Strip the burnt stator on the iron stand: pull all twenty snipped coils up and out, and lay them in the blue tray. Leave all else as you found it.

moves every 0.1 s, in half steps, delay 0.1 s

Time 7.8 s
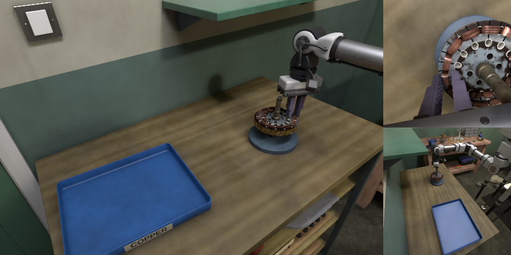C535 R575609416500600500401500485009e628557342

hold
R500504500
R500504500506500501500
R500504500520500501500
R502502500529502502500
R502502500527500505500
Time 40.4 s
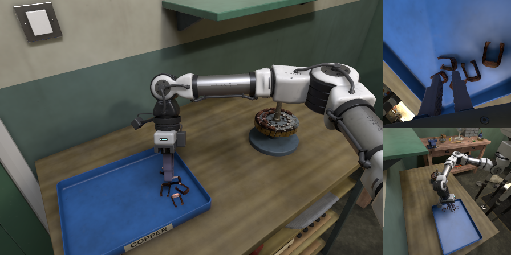C535 R482617365497591459507541591016e572560368

R576464543512514499500
R588474543518520498500
R594480543522524495500
R596482544523524493500
R596482544521524493500
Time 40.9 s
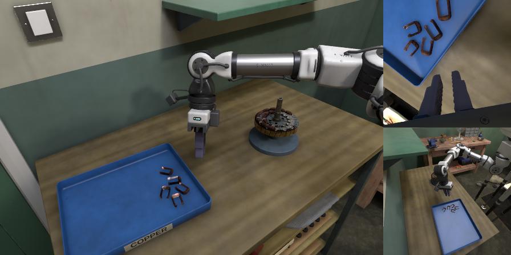C535 R506610377493597476526525593016e596550361

R596484544521524493500
R596484544521524491500
R596482542521524489500
R596480540519520490500
R598480540513516492500
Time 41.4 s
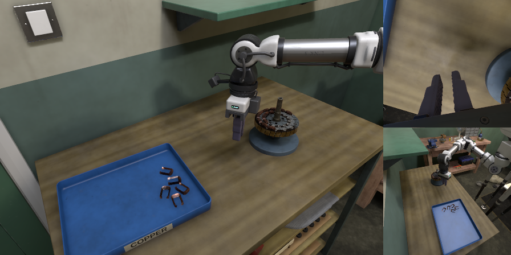C535 R532605389498600497547504588016e614541349

R598482540507510495500
R594484539
R578496531
R557516523
R534528514
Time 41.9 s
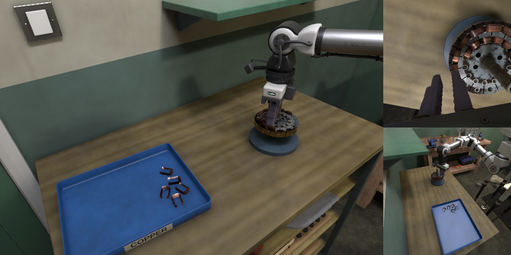C535 R554602397500600500551500586016e624540341

R515530506
R502526500
R498518500
R498510500
hold
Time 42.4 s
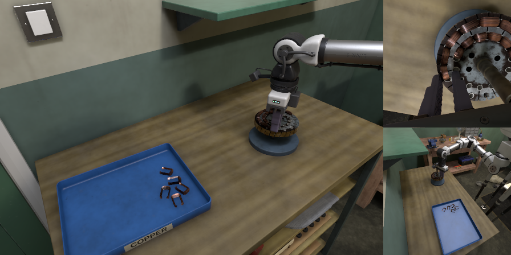C535 R556609398500600500551500586016e626543340

hold
hold
R500500500500500500484
hold
hold
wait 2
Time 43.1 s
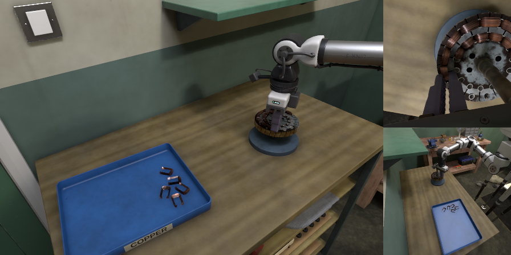C535 R556609398500600500551500586006e626544340

hold
R500500500505500507500
R500498500512500519500
R500492500512500519500
R500482500
R500458500498502498500
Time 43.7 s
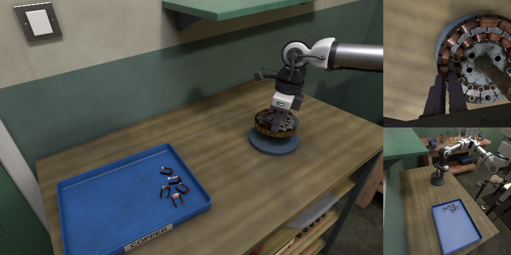C535 R556609398491599506550499586007e631546336

R500424500493502491500
R483406494492500487500
R452398488497498488500e454468532
R420424486501498494500e451494542
R405482484e443502547
